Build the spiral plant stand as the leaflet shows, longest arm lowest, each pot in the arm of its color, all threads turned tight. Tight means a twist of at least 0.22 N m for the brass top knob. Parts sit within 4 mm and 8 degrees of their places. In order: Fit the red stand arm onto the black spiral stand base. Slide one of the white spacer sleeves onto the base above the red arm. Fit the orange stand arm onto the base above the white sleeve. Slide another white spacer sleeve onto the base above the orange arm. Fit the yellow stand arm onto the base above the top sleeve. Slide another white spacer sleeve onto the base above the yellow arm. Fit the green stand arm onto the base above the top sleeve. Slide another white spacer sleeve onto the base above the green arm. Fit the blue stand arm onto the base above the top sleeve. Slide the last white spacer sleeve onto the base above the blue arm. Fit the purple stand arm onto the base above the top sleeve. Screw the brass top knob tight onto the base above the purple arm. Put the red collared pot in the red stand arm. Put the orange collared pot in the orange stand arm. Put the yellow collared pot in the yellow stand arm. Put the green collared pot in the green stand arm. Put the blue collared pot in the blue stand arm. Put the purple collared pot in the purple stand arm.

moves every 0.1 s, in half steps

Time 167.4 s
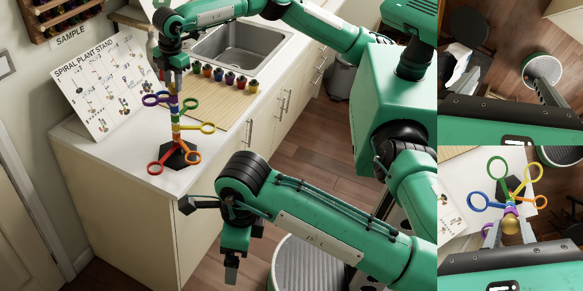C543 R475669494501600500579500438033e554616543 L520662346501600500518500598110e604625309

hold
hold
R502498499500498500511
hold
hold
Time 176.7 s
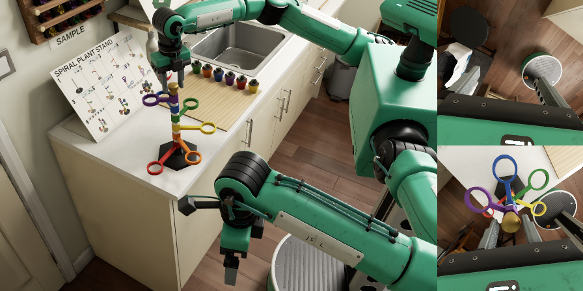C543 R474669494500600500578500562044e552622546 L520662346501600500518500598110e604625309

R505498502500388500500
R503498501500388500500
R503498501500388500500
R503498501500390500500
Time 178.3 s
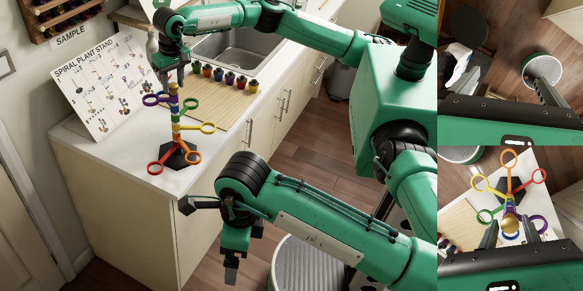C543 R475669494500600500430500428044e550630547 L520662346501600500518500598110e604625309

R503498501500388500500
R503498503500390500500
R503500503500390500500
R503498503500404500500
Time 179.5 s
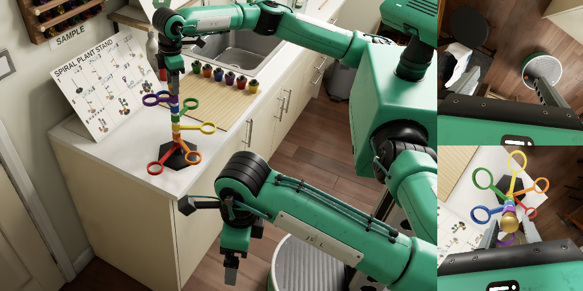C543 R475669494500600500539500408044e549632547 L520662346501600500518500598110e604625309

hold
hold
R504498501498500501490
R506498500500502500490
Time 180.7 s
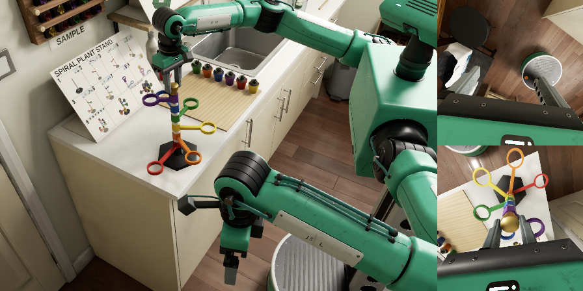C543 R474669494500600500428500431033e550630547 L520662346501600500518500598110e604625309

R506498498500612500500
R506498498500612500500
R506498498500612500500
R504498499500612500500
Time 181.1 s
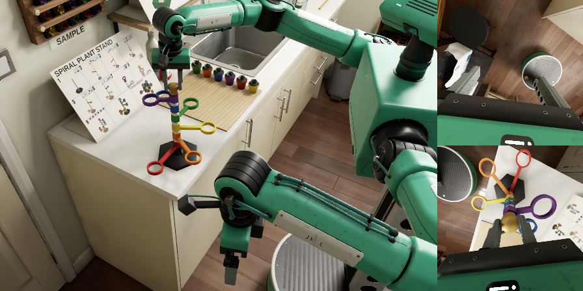C543 R475669494500600500400500505033e550629547 L520662346501600500518500598110e604625309

R503498497500612500500
R503496497500614500500
R503496497500614500500e503490490
R504498499498612501500
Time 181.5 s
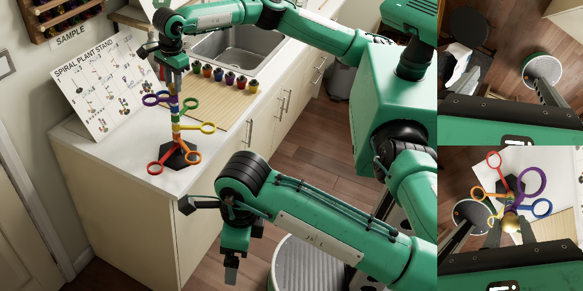C543 R475669494500600500428500570033e551627547 L520662346501600500518500598110e604625309

R504498499498610501500
R501496497500612500500
R501496497500612500500
R502496499500614500500
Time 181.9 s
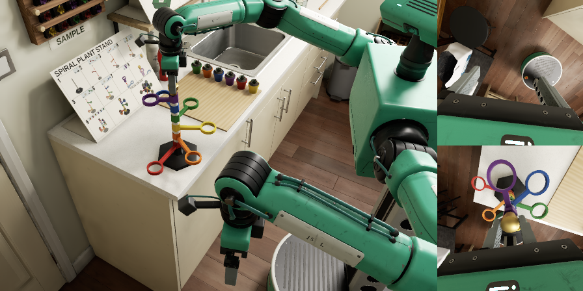C543 R475669494500600500511500599033e551625546 L520662346501600500518500598110e604625309

R503498501498612501500e501486491
R503496501498612501500
R502496499500612500500
R502496499500612500500
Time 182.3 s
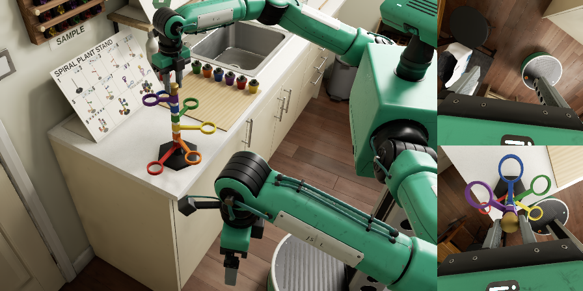C543 R475669494500600500574500568033e552622546 L520662346501600500518500598110e604625309

R503496501500612500500
R503496501500612500500
R503496501500612500500
R503496501500610500500
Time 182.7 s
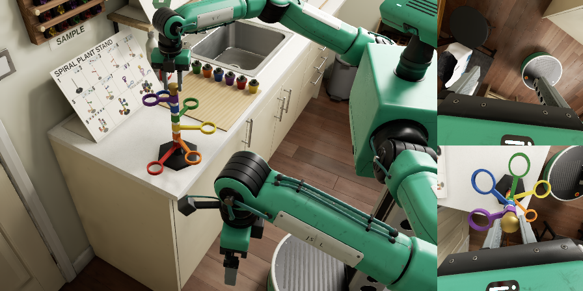C543 R474669494500600500598500482033e553619545 L520662346501600500518500598110e604625309

R504496501500594500500
R504496501500574500500
R504496501500544500500
R504496501500518500500
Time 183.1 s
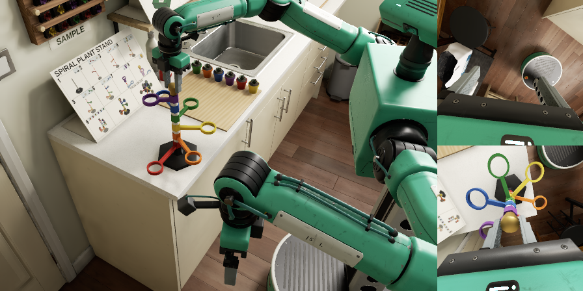C543 R474669494500600500580500441033e553618544 L520662346501600500518500598110e604625309

hold
hold
R504496501500498500511
hold
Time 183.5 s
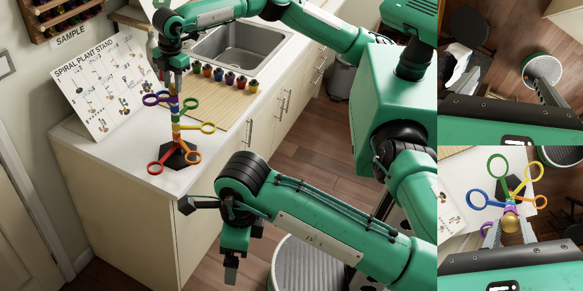C543 R474669494500600500580500440043e553618544 L520662346501600500518500598110e604625309

hold
R503498503500500500500
R504500505500490500500
R504500505500468500500
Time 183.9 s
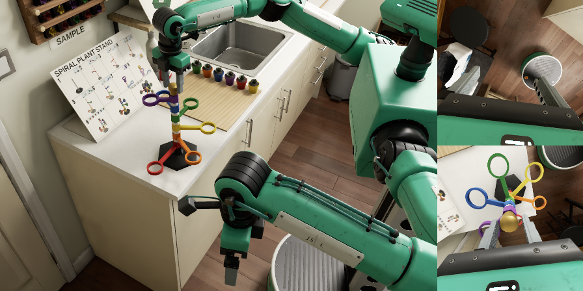C543 R475669493500600500582500443044e553618544 L520662346501600500518500598110e604625309

R503500503500440500500
R503498501500414500500
R503498501498396501500
R503498503498390501500
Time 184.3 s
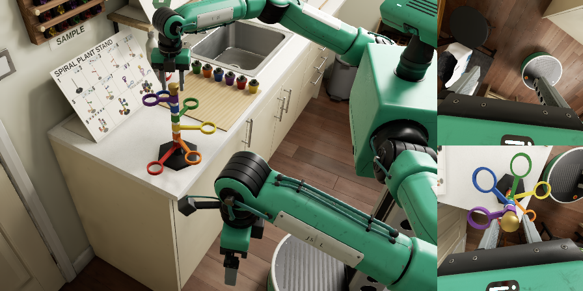C543 R475669493500600500600500496044e553620545 L520662346501600500518500598110e604625309

R503498503500388500500
R503498503501388502500
R504498501501388502500
R504498501500390500500e498508494
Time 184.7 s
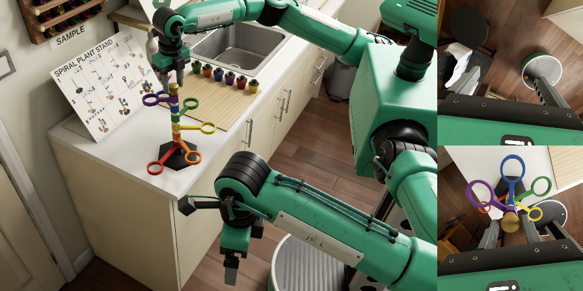C543 R475669494500600500564500577044e552623546 L520662346501600500518500598110e604625309

R503500501500388500500
R503498503500388500500
R503498503500388500500
R503498503500388500500
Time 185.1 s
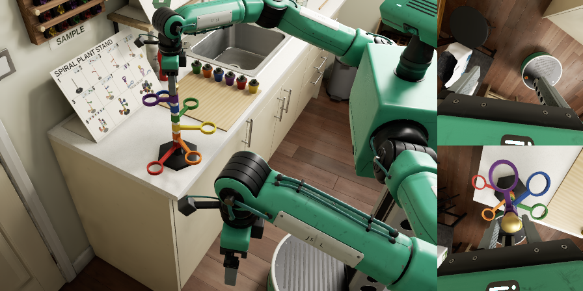C543 R475669494501600500487500599044e551624546 L520662346501600500518500598110e604625309

R503498501499388503500
R504498501498390501500
R505498502500390500500
R503500503500388500500
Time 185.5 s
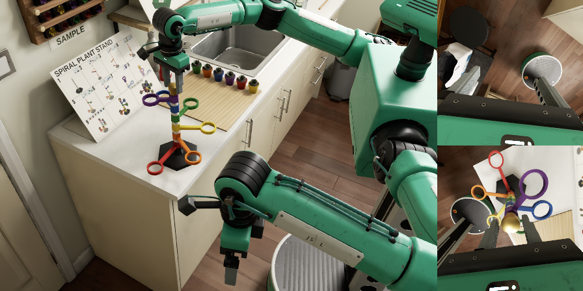C543 R475669494500600500419500559044e551627547 L520662346501600500518500598110e604625309

R503498503500388500500
R503498503500388500500
R503498501500388500500
R503498501500388500500
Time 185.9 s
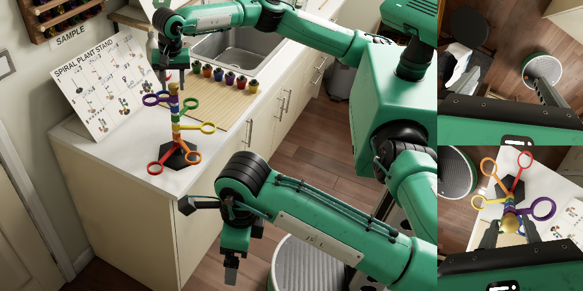C543 R474669494501600500402501481044e550629547 L520662346501600500518500598110e604625309

R504498501500390500500
R505498502498390501500
R503500503498388501500
R503500503501386502500
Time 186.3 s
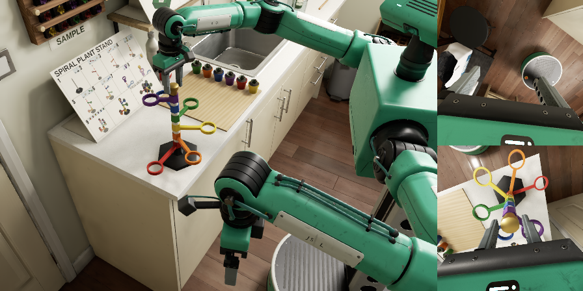C543 R475669494500600500447500415044e550631548 L520662346501600500518500598110e604625309

R503498501501388502500
R503498501500390500500e499500490
R503498503500396500500
R503496503500414500500
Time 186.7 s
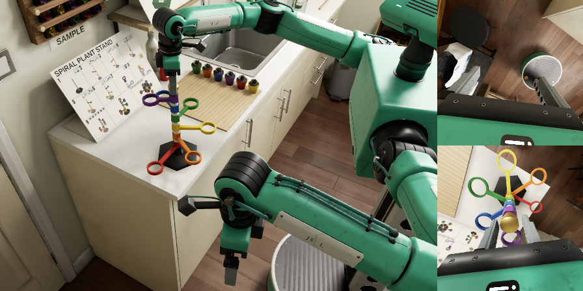C543 R475669494500600500521500402044e549631548 L520663346501600500518500598110e604625309

R505498502500440500500
R503498501500470500500
R503498501
hold
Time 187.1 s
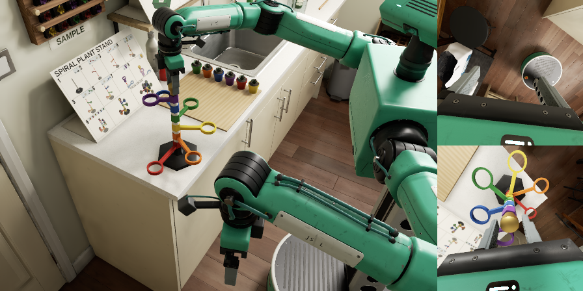C543 R475669494501600500540499408044e549632547 L520662346501600500518500598110e604625309

hold
R503498503501500502460
R503498503501500502460
R503498503500502500460
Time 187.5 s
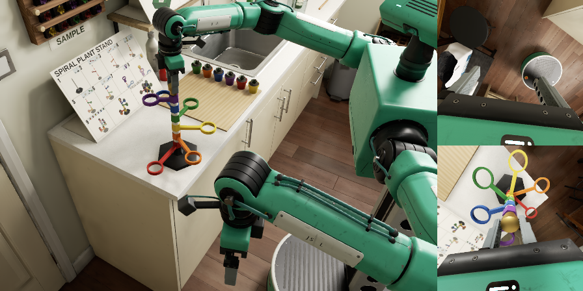C543 R474669494500600500540500408033e549632548 L520662346501600500518500598110e604625309

R504498501500500500490
R504498501500510500490
R504498501500532500490
R504498501500560500500
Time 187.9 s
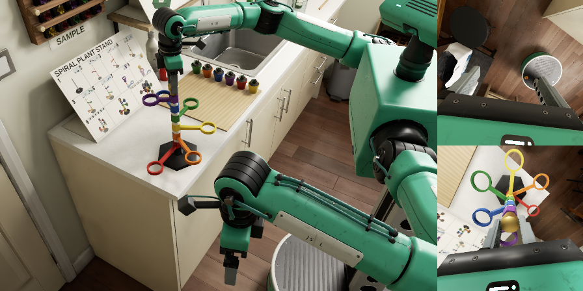C543 R474669494500600500525500403033e549631548 L520662346501600500518500598110e604625309

R504498501499586498500
R504498501499604498500
R504498501498610501500
R504498501498612501500
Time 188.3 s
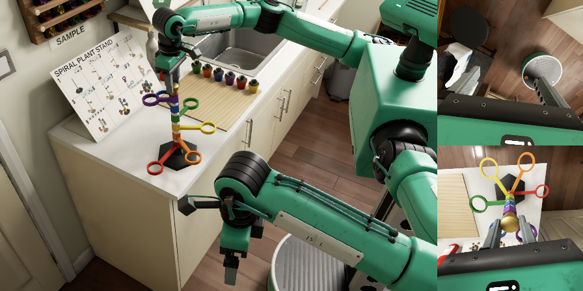C543 R474669494500600500461500408033e550631547 L520662346501600500518500598110e604625309

R504498501498612501500
R504498499498614501500
R504498499498612501500
R504498499498612501500
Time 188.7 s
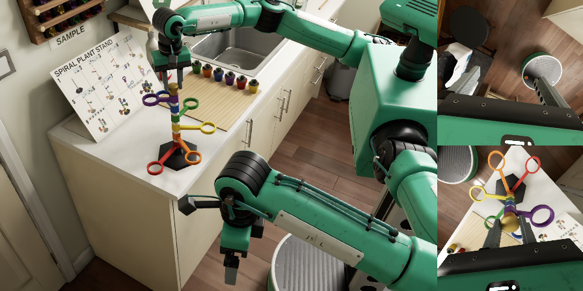C543 R475669494500600500403501475033e550629547 L520662346501600500518500598110e604625309

R504498499498612501500
R504498499498612501500e502488495
R504498499498612501500
R504498499500612500500
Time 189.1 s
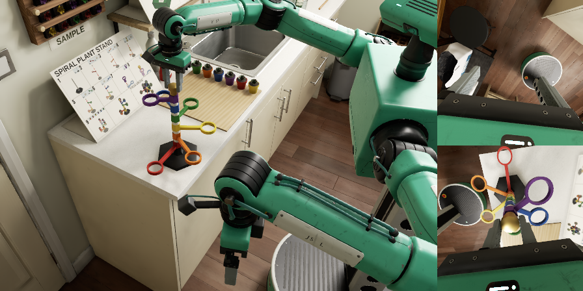C543 R475669494501600500416500554033e550627547 L520662346501600500518500598110e604625309

R504498499500610500500
R502498499500612500500
R502498499500612500500
R502498499500612500500
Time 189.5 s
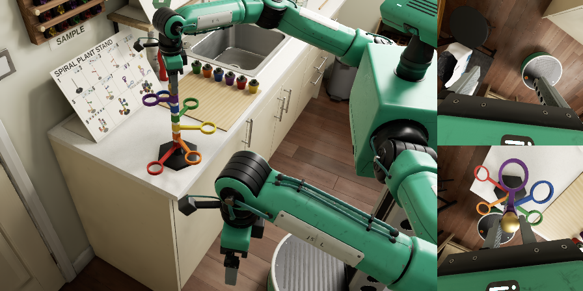C543 R475669494501600500481500598033e551626547 L520662346501600500518500598110e604625309

R502498499500612500500
R502498499500614500500
R503498501500612500500
R503498501500612500500
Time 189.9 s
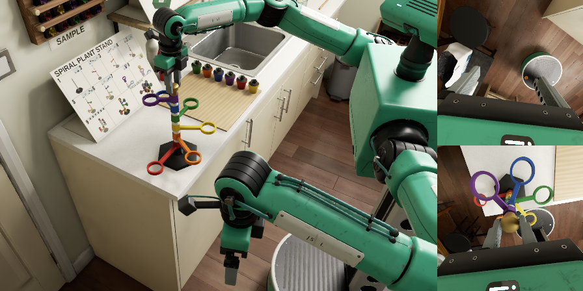C543 R475669494500600500551500586033e551624547 L520662346501600500518500598110e604625309

R503498501500612500500
R503498501500612500500
R503498501500612500500e504484486
R503498501500612500500
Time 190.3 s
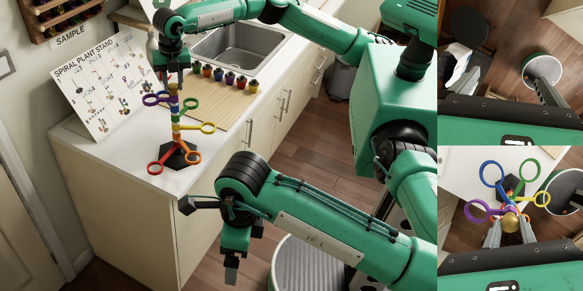C543 R475669494500600500599500512033e552621546 L520662346501600500518500598110e604625309

R503498501500612500500
R503498503500604500500
R505498502500586500500
R505498502500560500500
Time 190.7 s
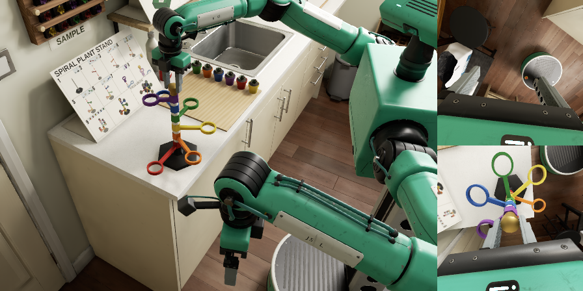C543 R474669494500600500584500446033e553618545 L520663346501600500518500598110e604625309

R505498502500530500500
hold
hold
R505498502500500500511
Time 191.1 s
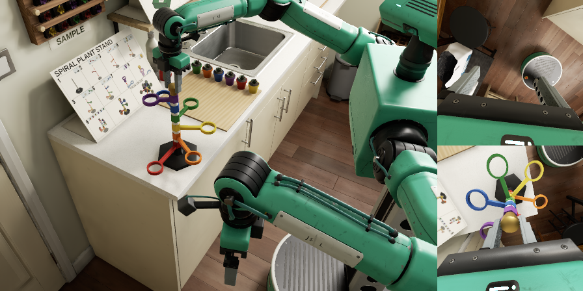C543 R474669494500600500579500439033e554617545 L520662346501600500518500598110e604625309

hold
hold
hold
R503498501500498500500
R503498501500480500500
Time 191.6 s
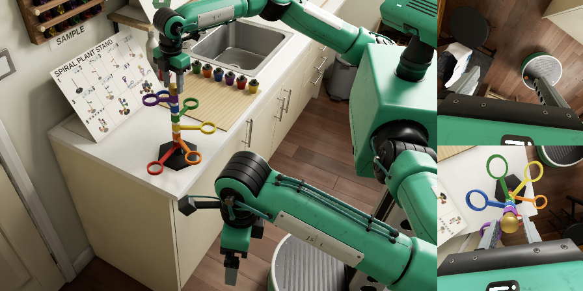C543 R475669494500600500579500439044e554617545 L520662346501600500518500598110e604625309

R503498501500454500500
R503498503500426500500
R503498503500404500500
R503498503500392500500
